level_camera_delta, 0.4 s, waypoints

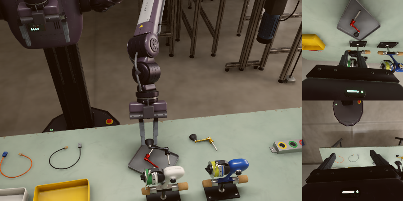R -331 499 798, 0 100 0, 98 0 19, 110. L -6 698 545, 4 80 -60, 100 -1 6, 26. Camera 834, 0 70 72, 100 0 0

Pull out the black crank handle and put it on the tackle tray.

R501500501500500500500 L528560538506552497474
